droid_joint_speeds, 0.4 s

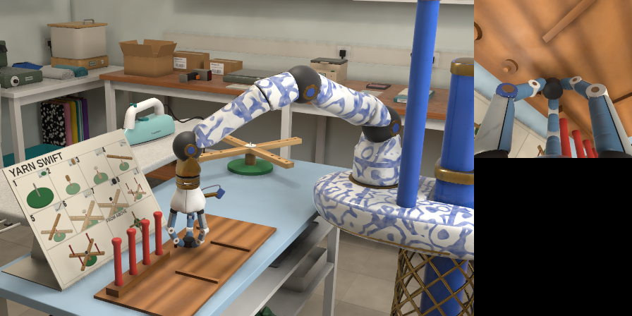R joints -64 59 -19 65 18 58 -71, 411 483 815, 1 0 -100, -42 91 -1, 24, tips 0 -21 146, 18 11 146, -15 10 145. Torso joints 503. Base. Camera -321 1633 1465, 44 -85 -30, -89 -46 2

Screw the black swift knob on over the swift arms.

[0.07, -0.41, -0.09, 0.44, -0.03, 0.01, -0.30, 0.94, 0.000, 0.000, 0.000, 0.000, 0.000, 0.000, 0.000, 0.000, 0.000, 0.001, 0.000, 0.000, 0.000]
